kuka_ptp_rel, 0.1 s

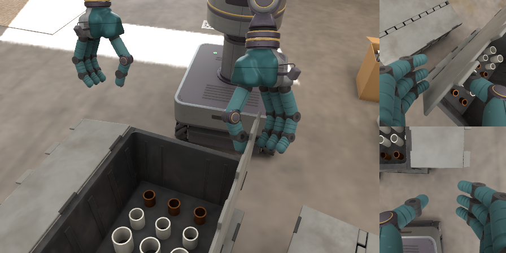R joints 45 54 15 109 68 -12 -13, 626 -409 583, 30 11 -95, -12 -98 -15, 69, tips 0 -50 232, 37 47 235, 0 47 235, -37 47 235. L joints 21 74 32 92 54 -50 42, 866 125 631, 53 12 -84, 59 -77 26, 70, tips 0 51 233, 37 -48 235, 0 -48 235, -37 -48 235. Torso joints 23. Camera 1496 84 1213, -73 -16 -66, -23 97 2

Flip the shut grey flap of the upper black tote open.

R: PTP_REL {A1 1.11, A2 1.61, A3 2.61, A4 -0.28, A5 -1.83, A6 -3.95, A7 6.77}
R: GRIP(70.0)
L: PTP_REL {A1 2.00, A2 0.69, A3 0.53, A4 0.39, A5 -3.16, A6 -0.14, A7 4.52}
L: GRIP(70.1)
L: SET_thumb({thumb_x 0.0, thumb_y 0.0, thumb_z -1.1})
SET_torso({t1 -1.2})
